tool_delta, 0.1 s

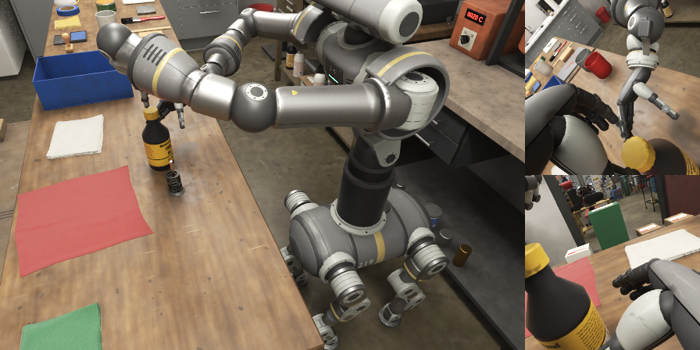R -271 600 907, -14 51 -85, -99 0 16, 81, tips 13 -10 103, 18 89 104, 3 90 105, -11 90 102, -24 88 86. L -280 475 841, 1 100 0, 4 0 -100, 52, tips 13 -7 105, 18 -71 106, 3 -72 105, -10 -72 102, -22 -72 93. Camera 696, 1 66 75, 100 -1 0

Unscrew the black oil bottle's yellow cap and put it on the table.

R499501501500501500500 L497497501500499502501t500499500i500500500m500499500r500500500l500501499
